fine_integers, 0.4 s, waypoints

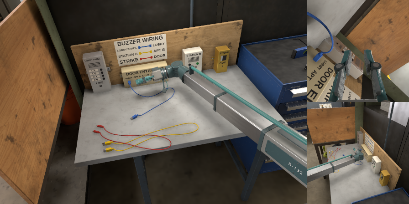R 910 517 117, -3 98 -17, -72 9 68, 26. Base. Camera -100 530 824, 76 -6 -65, -16 -98 -9
90951,51682,11667,-8496,19110,16313,2610,0,0,0

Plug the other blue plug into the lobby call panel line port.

83638,51497,11687,-15317,17550,13678,2610,10,1,0
